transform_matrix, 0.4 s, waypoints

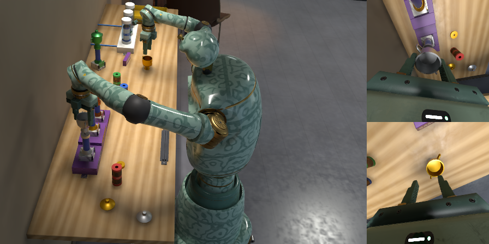R 380 -600 136, 0 0 -100, -31 -95 0, 50. L 580 140 236, 0 1 -100, -89 46 0, 56. Base. Camera 288 1364 1259, -6 -77 -63, -100 0 9
right matrix: 0.950 -0.314 0.003 0.380 -0.314 -0.950 0.004 -0.600 0.001 -0.005 -1.000 0.136; gripper: 0.050
left matrix: -0.462 -0.887 0.002 0.580 -0.887 0.462 0.008 0.140 -0.008 0.002 -1.000 0.236; gripper: 0.056
base: 0.000 0.000 0.000

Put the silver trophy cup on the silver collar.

right matrix: 0.950 -0.314 0.003 0.380 -0.314 -0.950 0.004 -0.600 0.002 -0.005 -1.000 0.136
left matrix: -0.462 -0.887 0.000 0.579 -0.887 0.462 0.007 0.139 -0.006 0.003 -1.000 0.226; gripper: 0.046
